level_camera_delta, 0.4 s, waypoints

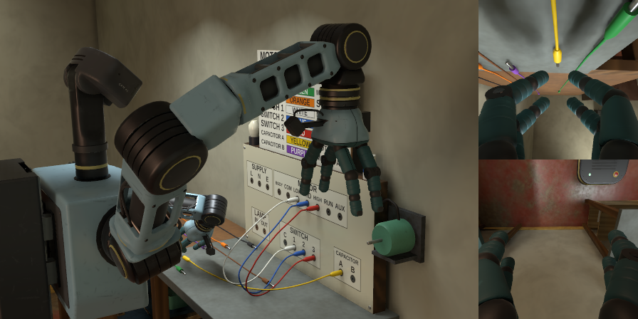R 143 248 912, 0 100 0, -46 0 89, 112, tips 19 -66 131, 19 66 131, -19 66 131, -19 -66 131. L -172 624 1795, -41 64 65, -85 0 -53, 22, tips 19 19 132, 19 -19 131, -19 -19 131, -19 19 131. Base. Camera 691, -1 20 98, 100 3 0

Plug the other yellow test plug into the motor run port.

R498499503500500500500i500500500m500500500r500500500 L491533517500499500501i500500500m500499500r500500500 B500500500
